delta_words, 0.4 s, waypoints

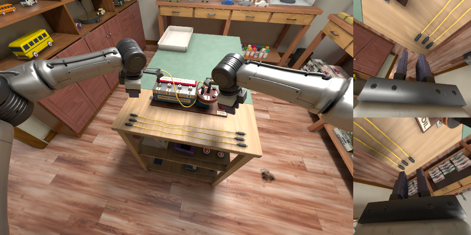R 214 380 333, 37 93 -1, 57 -22 79, 21. L -179 373 415, -23 96 13, 15 16 -98, 21. Camera 531, 0 80 60, 100 0 0

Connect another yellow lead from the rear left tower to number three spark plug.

R right 47 down 37 near 19 tipnear 16 ccw 9 tipright 19 L left 26 down 44 near 4 tipnear 5 cw 9 tipleft 22 close 1
